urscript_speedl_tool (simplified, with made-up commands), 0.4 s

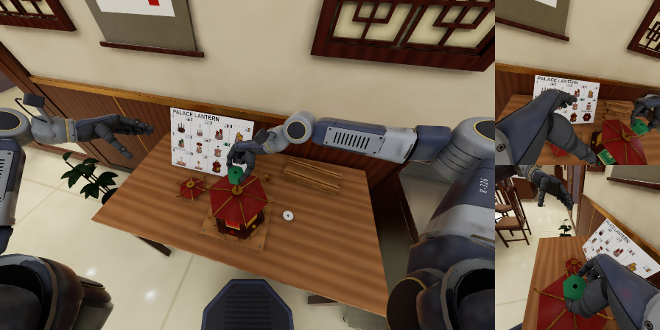R -36 432 327, -35 87 -36, -70 2 71, 28, tips 14 17 124, 14 74 125, 7 45 63, -10 43 56, -22 42 51. L -319 350 381, 78 62 -11, -15 0 -99, 96, tips 15 12 123, 21 -106 124, 4 -106 125, -13 -107 122, -28 -104 102. Base. Camera 739, 0 77 64, 100 0 0

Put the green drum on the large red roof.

right: speedl(in_tool([-0.021, 0.001, 0.036, 0.00, 0.00, 0.00]), a=5)
right: rq_move(222)
right: set_thumb([0.000, 0.000, 0.000])
right: set_index([0.000, 0.000, 0.000])
right: set_middle([0.000, 0.000, 0.000])
right: set_ring([0.000, 0.000, 0.000])
right: set_little([0.000, 0.000, 0.000])
left: speedl(in_tool([0.000, 0.000, 0.000, 0.00, 0.00, 0.00]), a=5)
left: rq_move(0)
left: set_thumb([0.000, 0.000, 0.000])
left: set_index([0.000, 0.000, 0.000])
left: set_middle([0.000, 0.000, 0.000])
left: set_ring([0.000, 0.000, 0.000])
left: set_little([0.000, 0.000, 0.000])
set_base([0.000, 0.000, 0.000])
